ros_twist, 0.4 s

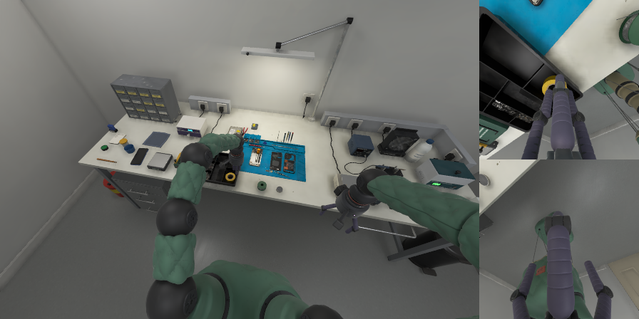R 378 -290 296, 0 0 -100, 0 -100 0, 102. L 669 162 80, 0 0 -100, -31 -95 0, 27. Camera 50 15 956, 62 13 -77, 20 -98 0

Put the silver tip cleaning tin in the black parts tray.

right_twist: {linear: {x: 0.001, y: -0.001, z: 0.000}, angular: {x: 0.00, y: 0.00, z: 0.00}}
right_gripper: {position: 0.102}
left_twist: {linear: {x: -0.036, y: -0.234, z: 0.010}, angular: {x: -0.01, y: -0.01, z: 0.03}}
left_gripper: {position: 0.050}
